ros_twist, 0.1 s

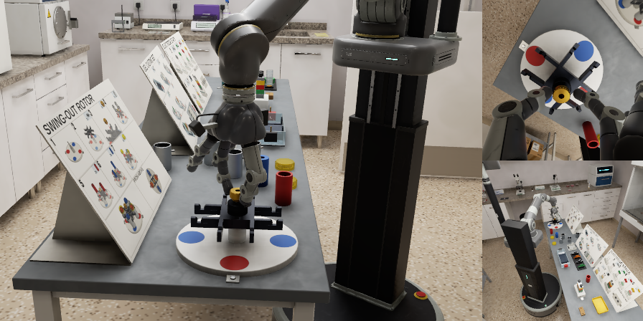R 790 55 121, 0 0 -100, -33 -95 0, 39, tips 0 -32 176, 30 124 157, 0 30 178, -30 124 157. Base. Camera 1546 628 519, -75 -56 -34, -60 80 2

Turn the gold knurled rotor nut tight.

twist: {linear: {x: 0.001, y: 0.000, z: 0.004}, angular: {x: -0.01, y: 0.00, z: 1.76}}
gripper: {position: 0.039}
thumb: {thumb_x: 0.000, thumb_y: 0.000, thumb_z: 0.000}
index: {index_x: 0.000, index_y: 0.000, index_z: 0.000}
middle: {middle_x: 0.000, middle_y: 0.000, middle_z: 0.000}
ring: {ring_x: 0.000, ring_y: 0.000, ring_z: 0.000}
cmd_vel: {linear: {x: 0.000, y: 0.000}, angular: {z: 0.00}}
